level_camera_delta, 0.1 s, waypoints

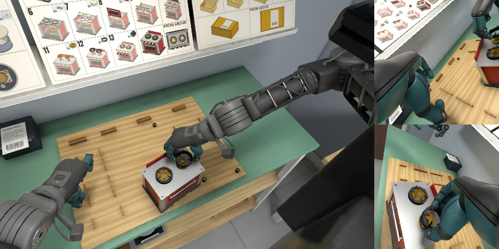R 39 628 365, -2 100 0, -99 -2 12, 46, tips 15 10 124, 24 70 126, 6 71 125, -10 42 60. L -200 586 256, 3 96 26, -11 26 -96, 32, tips 15 -14 108, 15 -79 109, 6 -43 74, -10 -40 66. Base. Camera 798, 7 79 61, 100 -9 0

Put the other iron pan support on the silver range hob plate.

R498509498500500500485t500506500i500499499m500497500r500499501 L501500500500500500501t500500500i500500500m500500498r500500500 B500500500
